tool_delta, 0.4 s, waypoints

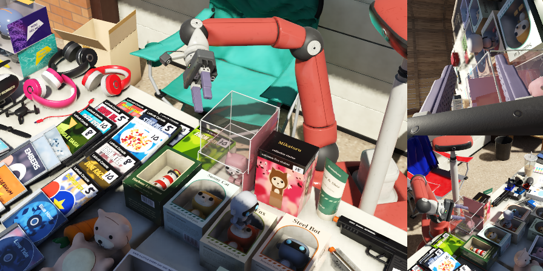R 0 760 1051, 11 34 -93, -37 89 28, 50. Camera 1756, 0 64 77, 100 0 0

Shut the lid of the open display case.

R510505449500500500543
